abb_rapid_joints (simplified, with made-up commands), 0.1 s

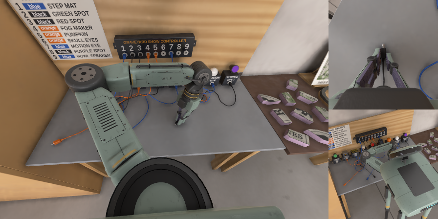R joints -38 99 92 122 -104 -98 151, 567 -104 25, -16 22 -96, 81 59 0, 13. Torso joints 621. Base. Head -4 52. Camera 231 -5 543, 61 -4 -79, -7 -100 0
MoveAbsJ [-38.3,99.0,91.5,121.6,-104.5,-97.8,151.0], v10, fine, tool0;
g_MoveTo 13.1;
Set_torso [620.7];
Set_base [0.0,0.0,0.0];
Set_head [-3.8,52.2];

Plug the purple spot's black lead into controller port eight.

MoveAbsJ [-38.9,100.6,88.9,120.9,-107.7,-98.9,148.4], v150, fine, tool0;
g_MoveTo 0.3;
Set_base [-0.1,-0.1,0.0];
Set_head [-3.7,52.2];
